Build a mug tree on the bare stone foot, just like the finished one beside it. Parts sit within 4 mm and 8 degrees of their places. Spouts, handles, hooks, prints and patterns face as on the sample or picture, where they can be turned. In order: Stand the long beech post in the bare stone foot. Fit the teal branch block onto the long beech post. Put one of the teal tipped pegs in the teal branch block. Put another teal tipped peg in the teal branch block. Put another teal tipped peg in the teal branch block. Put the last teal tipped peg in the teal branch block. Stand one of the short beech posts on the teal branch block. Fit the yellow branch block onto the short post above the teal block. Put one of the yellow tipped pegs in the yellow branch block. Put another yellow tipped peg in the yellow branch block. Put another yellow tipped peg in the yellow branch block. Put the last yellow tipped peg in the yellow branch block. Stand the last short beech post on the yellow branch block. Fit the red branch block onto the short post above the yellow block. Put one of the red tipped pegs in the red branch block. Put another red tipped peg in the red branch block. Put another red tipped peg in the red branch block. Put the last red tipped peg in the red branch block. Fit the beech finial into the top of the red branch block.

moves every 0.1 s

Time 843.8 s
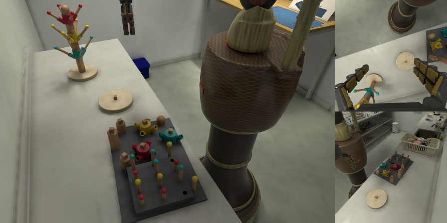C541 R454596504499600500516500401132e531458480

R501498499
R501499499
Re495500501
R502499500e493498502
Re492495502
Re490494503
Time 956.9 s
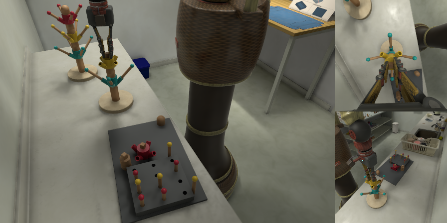C541 R434609469498600499599502516014e481447486

hold
R506518503
R506517502
R505513502
R505508502500500499510
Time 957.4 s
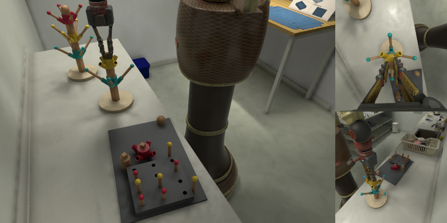C541 R434609469498600499599502516014e481447486

R504503502500500499507
R503499502500500499511
R504498502
hold
hold
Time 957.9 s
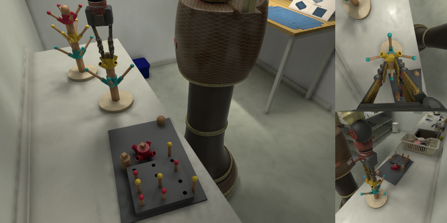C541 R434608469499600500599501516022e482446487

hold
hold
R501498501
R501492501
R501485501500500500504
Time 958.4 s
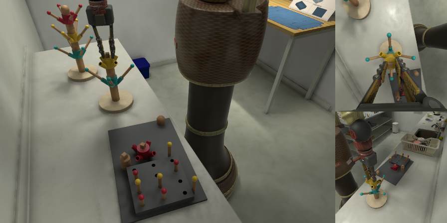C541 R435608469499600500599501516025e483446487

R502482500
R504484496
R510490485500498500500
R517496472500496500500
R526503458500494500500
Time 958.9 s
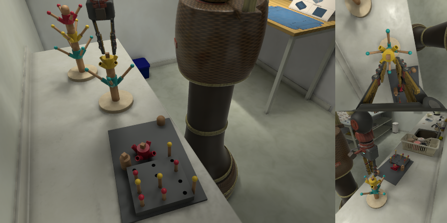C541 R438602463499600500598501519029e488442484

R532506449499492500500
R536509446499490500500
R538512446499488500500
R539517448499486500500
R539522451499485499500
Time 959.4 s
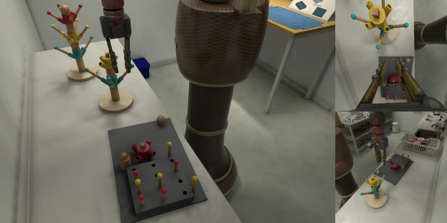C541 R456608435499600500593501537029e495445466

R539528455499485499500
R540532457499485500500
R541533457499485500500
R541531456498485499500
R539529455498486499500
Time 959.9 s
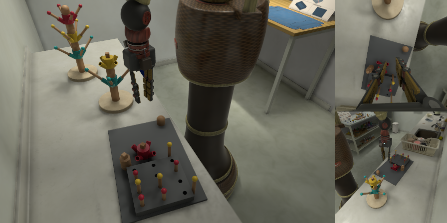C541 R477624411499600500580501560029e502458446

R538527455499488500500
R537524454499489500500
R536523454498490499500
R530519459498493499500
R523515469499495500500
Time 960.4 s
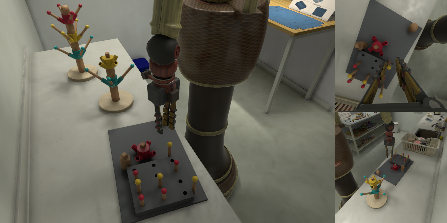C541 R496637388500600500568500574029e513472428

R513511482
R506508493
R502503499
R501500501
R501499501
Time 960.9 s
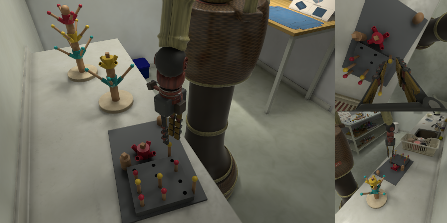C541 R500642383499600499566501575029e516476425

hold
hold
hold
hold
hold
hold
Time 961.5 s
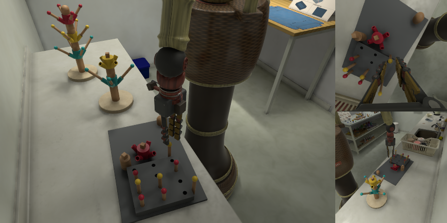C541 R500642382499600499566501575029e516477425

hold
hold
R500504501
R499511500
R498520500
R498525500
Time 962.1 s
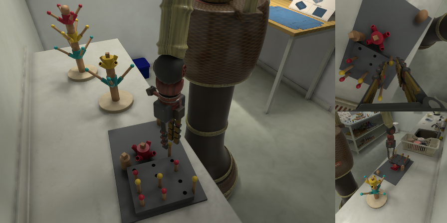C541 R499648382500600499566501575029e515481423

R500529501
R501529501499499500477
R502524502
R501516502499500500500
R501506501
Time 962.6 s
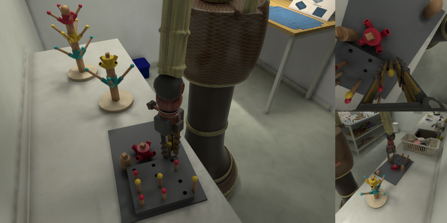C541 R499661382500600499566501575024e513493420

hold
R501498501
R501499502500500500487
hold
hold
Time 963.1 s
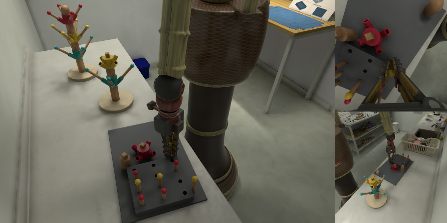C541 R499661382500600499566501575011e513494419

hold
hold
hold
R501491501
R500483501
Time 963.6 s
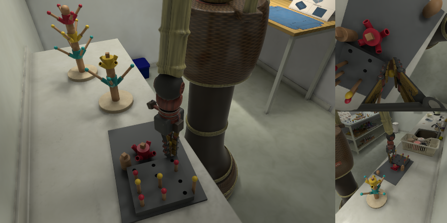C541 R499660382500600499566501575010e513493420

R499476501
R499476506500500501500
R492476514500499503500
R485478524500498505500
R480478532501497507500
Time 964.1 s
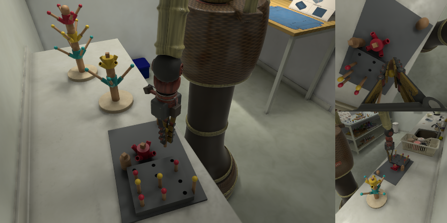C541 R495649387496600498565504576010e513482425

R478478534501496509500
R478479533502496510500
R480481531503496510500
R480480531504495511500
R478479533505494512500
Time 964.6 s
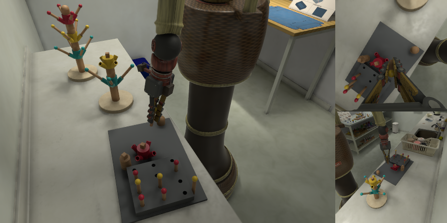C541 R483638405479598501556511582010e514473439

R476478537506494513500
R473476541508494514500
R470472546512494516500
R469469550515493517500
R471468550516494515500
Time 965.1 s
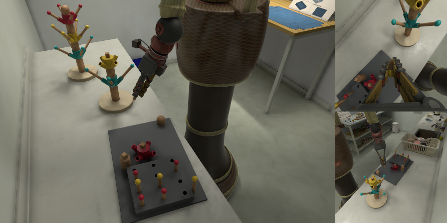C541 R468625428455588513543509590010e519468454

R474468547516495512500
R478470542516497510500
R481473537515498508500
R482473537514499505500
R483472538513500504500
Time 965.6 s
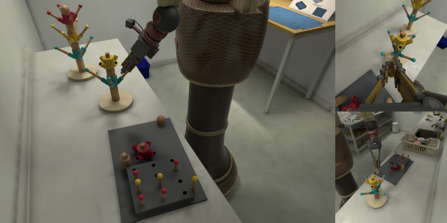C541 R457611448443576531538491592010e518462460

R487478531510501502500
R492485520507501501500
R497492510504501501500
R499495504
hold
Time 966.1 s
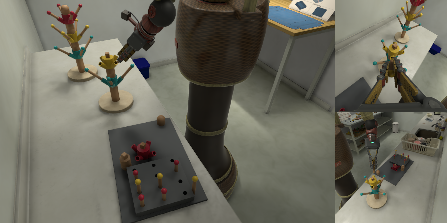C541 R453606455442572538539484591010e516459462

hold
hold
hold
hold
hold
hold
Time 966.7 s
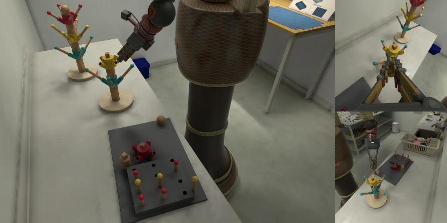C541 R453606455442572538539484591010e516459462

R499499504502501501500
R496499507503501501500
R494501508502501501500
R495504506
R496506505
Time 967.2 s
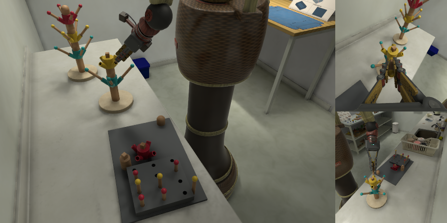C541 R450608457442570541541482589010e514461461

R497506504502497499500
R499504503514483490500
R500503503528468481500
R501503502535460476500
R501503502536459475500
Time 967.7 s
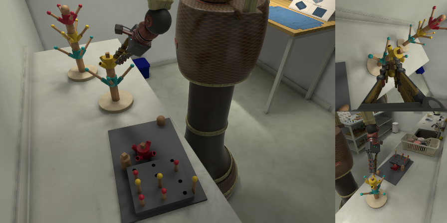C541 R449610458441569542490443581010e510463456

R501503502536459475500
R501503502536459475500
R501502503536459474500
R500501502536459473500
R500500502536459473500
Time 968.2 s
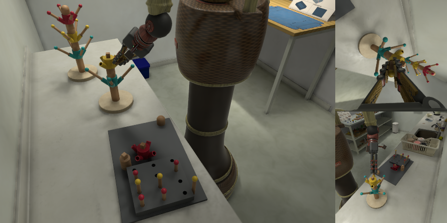C541 R449612458440568543425433501010e504463448

R500500502532465477500e495502492
R501500502507493495500
R501499501481523514500
R500499501466539525500
R499499501464542527500
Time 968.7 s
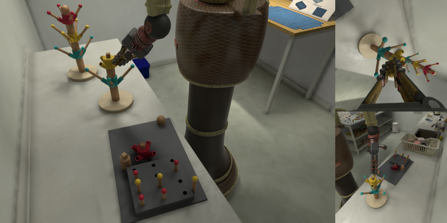C541 R449612458441568544434428522010e505464449

R500499502464541528500
R500499502464540528500
R500500502464540528500
R500500502466538526500
R500499501478525516500
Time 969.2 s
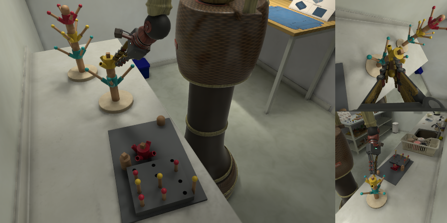C541 R448613458440567544507450586010e509466455

hold
R501499501
R501499501500500501500
hold
R501499501500500500500
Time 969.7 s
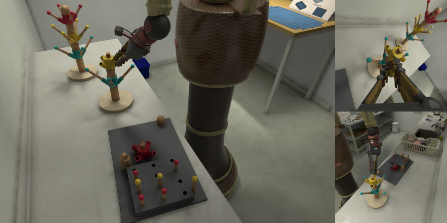C541 R448613458441567544511453587010e509467455

hold
R501498502
R501499502502497498500
R500500503514483489500
R498501504527467479500
R498502504534459474500
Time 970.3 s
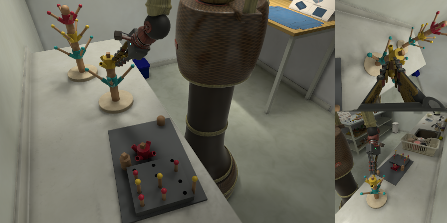C541 R448613459440568543492441580010e507466453

R499502504536458474500
R500502504536459473500
R499502504537460473500
R499502504536460473500
R500502504534462474500
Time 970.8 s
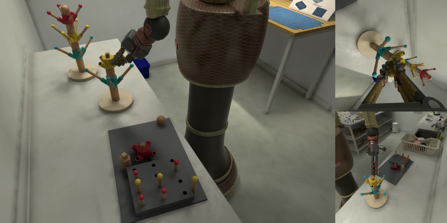C541 R447614459440567544423436491010e502465447

R500502503522475483500
R500502503508490493500
hold
hold
R500501503498501498500
